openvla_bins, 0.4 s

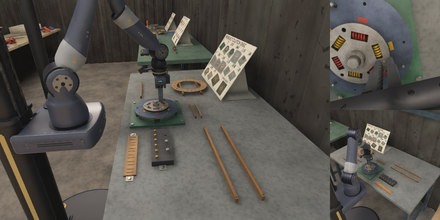R -20 -55 1073, 3 89 46, -7 -45 89, 10. Base. Camera 498, -3 -89 -46

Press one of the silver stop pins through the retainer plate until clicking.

128 128 128 128 128 128 49 128 128 128
